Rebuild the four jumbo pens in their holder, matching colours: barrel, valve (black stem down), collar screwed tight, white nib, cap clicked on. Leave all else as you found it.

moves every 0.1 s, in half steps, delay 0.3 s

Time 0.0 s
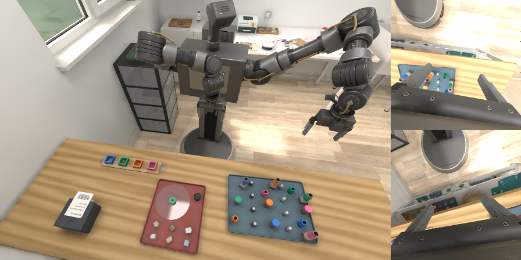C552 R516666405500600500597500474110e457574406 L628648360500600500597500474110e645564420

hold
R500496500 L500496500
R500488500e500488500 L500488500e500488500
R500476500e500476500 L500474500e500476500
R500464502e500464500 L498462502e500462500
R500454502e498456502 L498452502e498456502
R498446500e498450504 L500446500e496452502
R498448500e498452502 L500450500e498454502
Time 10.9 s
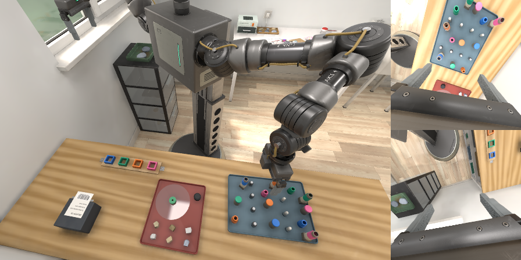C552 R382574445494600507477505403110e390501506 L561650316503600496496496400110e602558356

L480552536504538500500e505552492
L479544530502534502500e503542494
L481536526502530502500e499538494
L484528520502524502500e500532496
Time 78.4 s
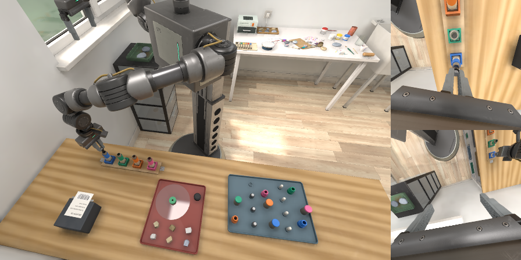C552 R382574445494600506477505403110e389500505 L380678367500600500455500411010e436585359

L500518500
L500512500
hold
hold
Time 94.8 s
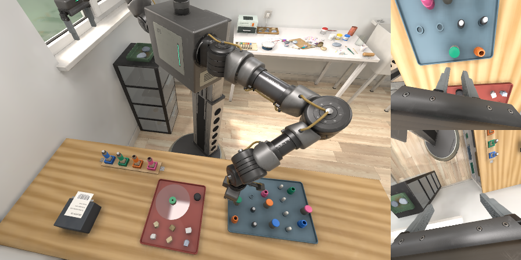C552 R382574445494600506477505403110e390501506 L540687310500600500455500411028e588586333

L552522482
L527524491
L508520497
L502512498
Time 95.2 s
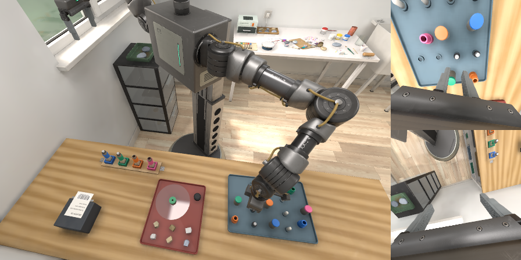C552 R382574445494600506477505403110e390501506 L558690303500600500455500411028e593586339

hold
hold
hold
L500518500
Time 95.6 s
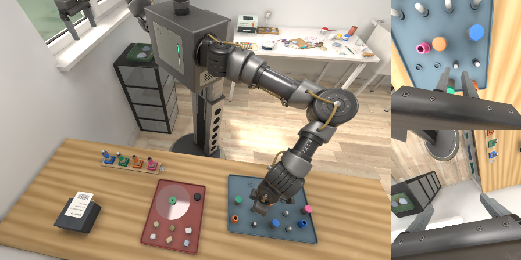C552 R382574445494600507477505403110e390501506 L560693302500600500455500411028e592586338

L500534500
L500542500
L500538500e477494473
L500528500
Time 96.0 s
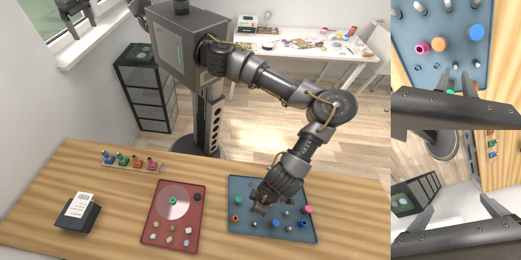C552 R382574445494600506477505403110e390501505 L560697302500600500455500411028e591586336

L502516502
hold
hold
hold
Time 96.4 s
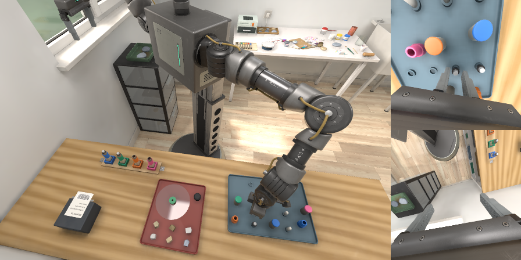C552 R382574445494600507477505403110e390501506 L560703302500600500455500411028e587586332

L498500500500500500480
hold
hold
hold
hold
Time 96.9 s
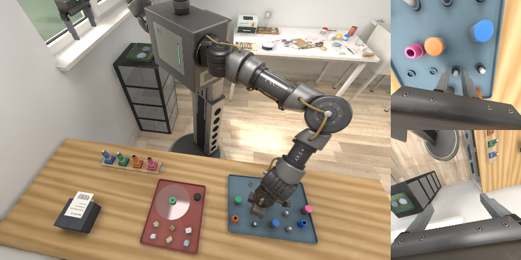C552 R382574445494600507477505403110e390501505 L560703302500600500455500411028e587586332

hold
hold
L500500500500500500497
L500500500500500500497
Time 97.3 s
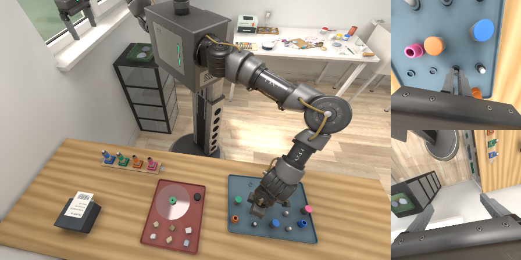C552 R382574445494600507477505403110e390501505 L560703302500600500455500411011e587586332

L500500500500500500497
L500500500500500500504
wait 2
L500478500
L500452500
L502426502
L496416504
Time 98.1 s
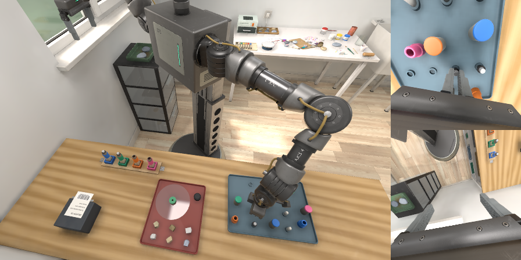C552 R382574445494600507477505403110e390501506 L560703302500600500455500411011e587585332

L475424511
L445444520
L416468531
L395482539
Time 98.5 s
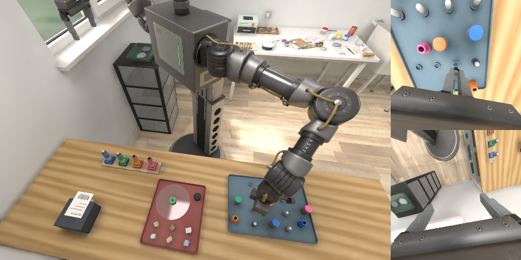C552 R382574445494600507477505403110e390501505 L559688303500600500455500411011e594583339

L386490546
L386492546
L386492546
L386492546
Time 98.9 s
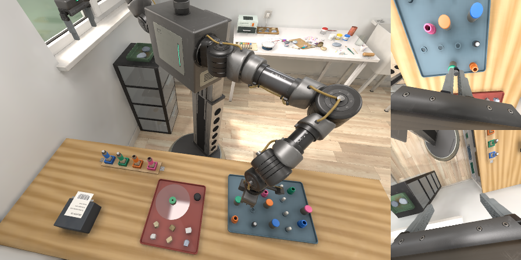C552 R382574445494600507477505403110e390501505 L543682309500600500455500411011e588583333

L386490544
L386492544e395508434
L384492543e382504437
L384490545e371504443
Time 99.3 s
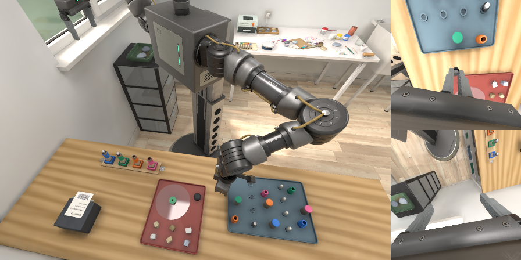C552 R382574445494600507477505403110e390501505 L520680319500600500455500411011e572586320

L386490546e366506453
L386492546e355494462
L386492546e350484471
L386490544e351484485
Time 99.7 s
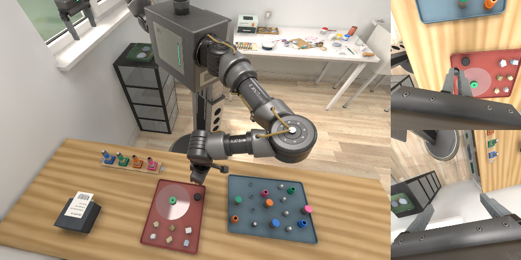C552 R382574445494600507477505403110e390501505 L497679328500600500455500411011e547587309

L386492546e354482496
L386492546e356478506
L386490544e365480517
L386490544e375486524
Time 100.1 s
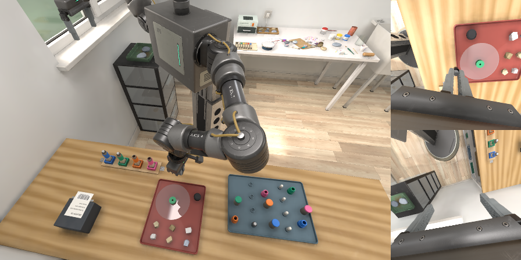C552 R382574445494600507477505403110e390501505 L475677337500600500455500411011e516584306

L386490544
L388492544
L386492546
L390494544
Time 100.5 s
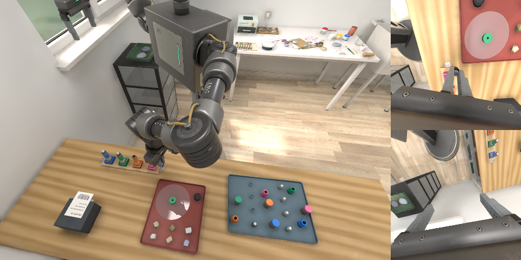C552 R382574445494600507477505403110e390501505 L452675346500600500455500411011e490581311

L399496541
L414504533e426502546
L443514522e450504533
L469520511e472512519
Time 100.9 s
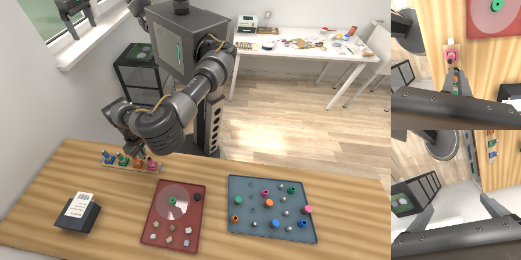C552 R382574445494600507477505403110e390501505 L430674356501600500455500411011e470581321

L490520503
L498512500
hold
hold
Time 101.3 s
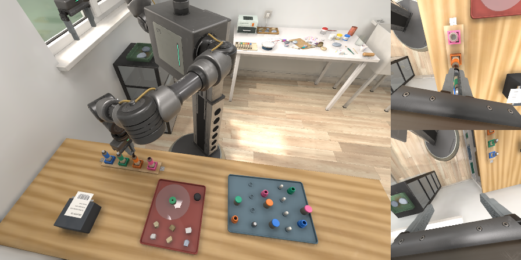C552 R382574445494600506477505403110e390501506 L420677360500600500455500411011e463583326

hold
L502512500
L502522500
L502530500
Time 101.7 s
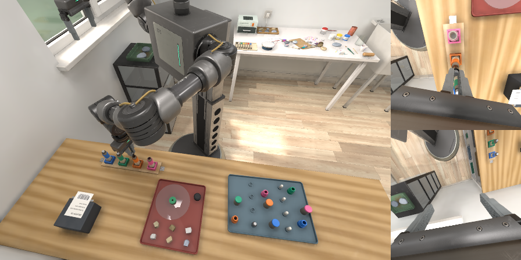C552 R382574445494600507477505403110e390501505 L420678360500600500455500411011e463583326

L500526500
L500518500
L500510500
L500504500
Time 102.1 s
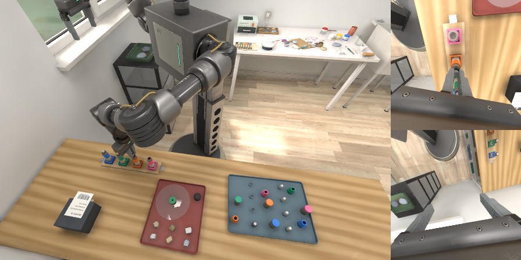C552 R382574445494600507477505403110e390501505 L420682360500600500455500411011e463587327

hold
hold
L500500500500500500517
hold
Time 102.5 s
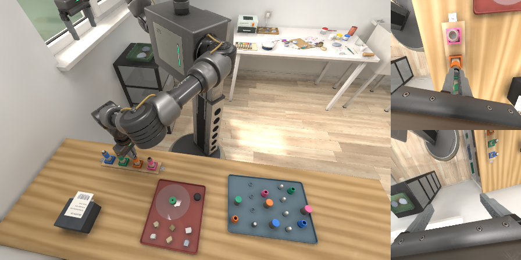C552 R382574445494600506477505403110e390501505 L420684360500600500455500411011e463588327

hold
hold
hold
hold
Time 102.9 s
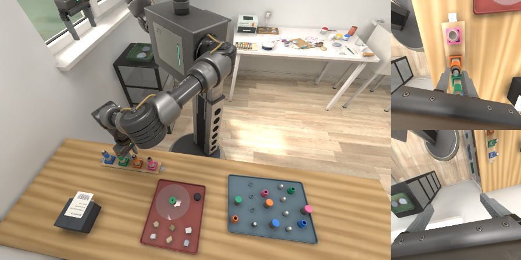C552 R382574445494600507477505403110e390501505 L420684360500600500455500411028e463588327

L502480500
L504462498
L523456489
L549468477
L577484462e567482455
L596498450e588490449
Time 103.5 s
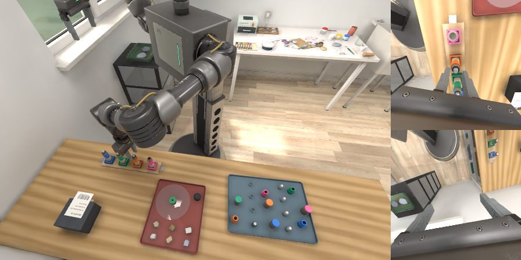C552 R382574445494600506477505403110e390501505 L421679359500600500455500411028e464584325

L605506445e600496449
L605510447e604502453
L606510449e611506460
L604510449e612504466
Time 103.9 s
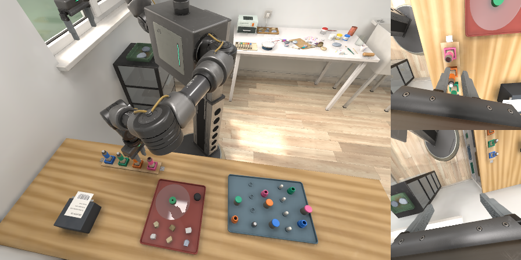C552 R382574445494600507477505403110e390501505 L438677350500600500455500411028e480582315

L606510448e618500473
L606510448
L605508447
L605510447
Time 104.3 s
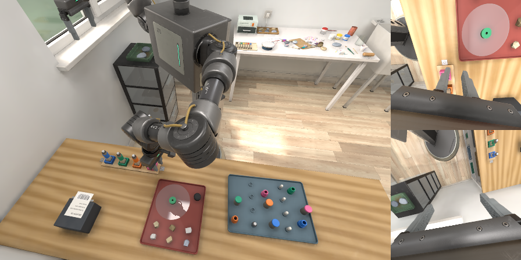C552 R382574445494600506477505403110e390501506 L459679339500600500455500411028e503583308

L604510449
L604510449
L605510447
L605510447
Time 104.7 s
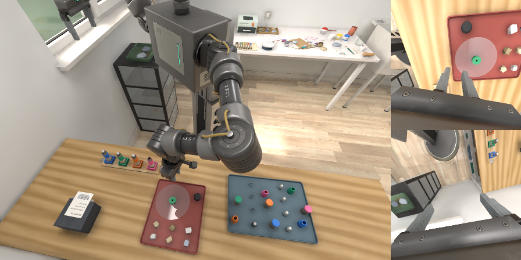C552 R382574445494600507477505403110e390501506 L480681329500600500455500411028e529584306

L605510447
L605510447
L605510447
L604510449
